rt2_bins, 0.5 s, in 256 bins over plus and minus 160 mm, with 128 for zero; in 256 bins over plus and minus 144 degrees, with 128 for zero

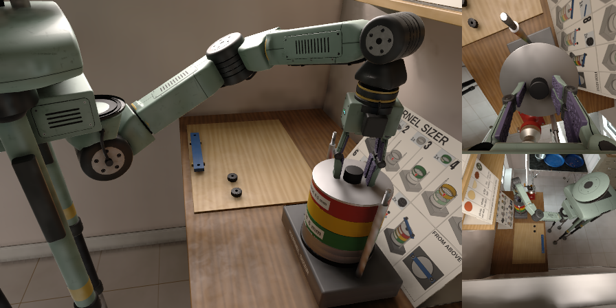R 628 -361 246, 0 1 -100, 77 -64 0, 47. Base. Camera 176 -667 593, 42 73 -54, 87 -49 1

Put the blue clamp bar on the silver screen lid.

0 111 148 160 127 128 129 154 128 128 128
